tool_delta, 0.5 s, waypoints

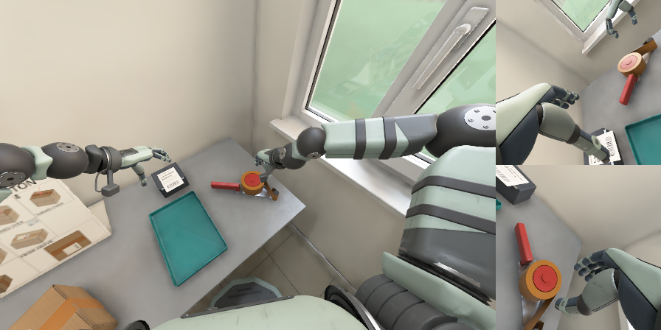R 55 478 382, -4 100 6, -45 -7 89, 51, tips 13 8 104, 17 72 106, 4 71 105, -11 71 102. L -278 395 311, 9 99 15, -52 17 -84, 81, tips 13 10 103, 17 -87 105, 4 -89 106, -11 -90 102. Base. Head -8 50. Camera 673, 0 76 65, 100 0 0

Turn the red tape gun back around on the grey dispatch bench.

R614595600508497538496t500501500i500498500m500499500r500499500 L499501500t500500501i500498499m500500500r500500500 B500500500
